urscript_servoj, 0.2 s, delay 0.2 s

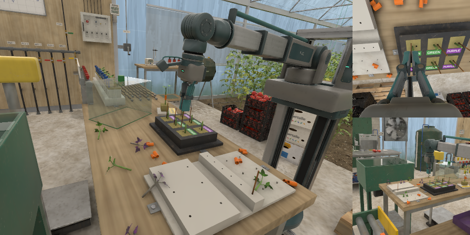R joints -7 94 147 143 -3 -91 8, 804 74 1007, 5 -5 -100, -2 -100 5, 2. Torso joints 695. Camera 1099 543 1174, -46 -81 -35, -88 47 7
servoj([-0.1140, 1.6369, 0.147, 0.143, -0.0541, -1.5944, 0.1332])
rq_move(250)
set_torso([0.695])

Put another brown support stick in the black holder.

servoj([-0.0719, 1.6253, 0.144, 0.141, -0.0010, -1.6427, 0.0726])
rq_move(255)
